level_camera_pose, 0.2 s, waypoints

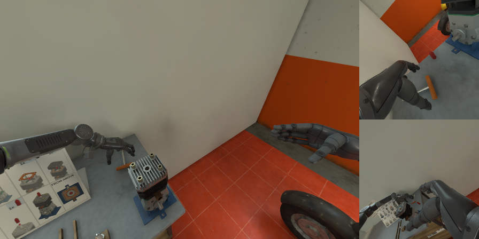R 304 268 252, -97 17 -14, -14 6 99, 96, tips 15 -12 123, 21 106 124, 4 106 125, -13 107 122, -28 104 102. L -291 564 423, 0 100 0, -87 0 -49, 96, tips 15 10 124, 24 -104 125, 6 -104 125, -10 -41 66, -22 -39 59. Base. Camera 639, 0 61 80, 100 0 0
R576567313403517486486506599096t500500500i500500500m500500500r500500500l500500500 L427641356500600500413500451096t500500500i500500500m500500500r500500500l500500500 B500500500

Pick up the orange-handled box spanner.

L428647356500600501412500452096t500500501r500500499l500500499
